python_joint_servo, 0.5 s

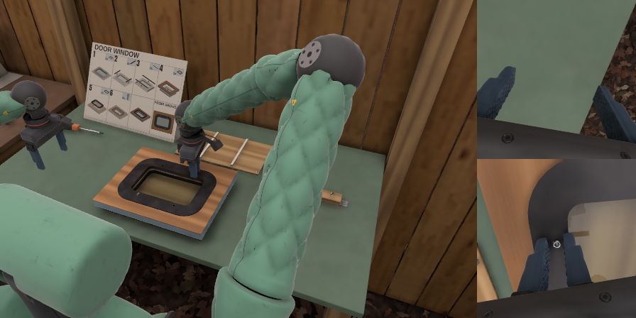R joints 137 17 -140 110 -49 52 153, 698 -38 68, 0 0 -100, -100 8 0, 17. L joints 112 70 -99 118 -79 96 -54, 642 396 121, 0 0 -100, -98 22 0, 88. Torso joints 490. Base. Camera -175 -299 870, 76 11 -64, 14 -99 1
right.servo_j([2.398, 0.293, -2.450, 1.928, -0.856, 0.907, 2.670])
right.gripper.move(0.017)
left.servo_j([1.950, 1.220, -1.735, 2.064, -1.371, 1.679, -0.949])
left.gripper.move(0.088)
torso.move(0.490)
base.move(0.000, 0.000, 0.000)

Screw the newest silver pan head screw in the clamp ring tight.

right.servo_j([2.310, 0.383, -2.327, 1.928, -0.992, 1.013, 2.272])
left.servo_j([1.949, 1.219, -1.735, 2.064, -1.371, 1.678, -0.948])
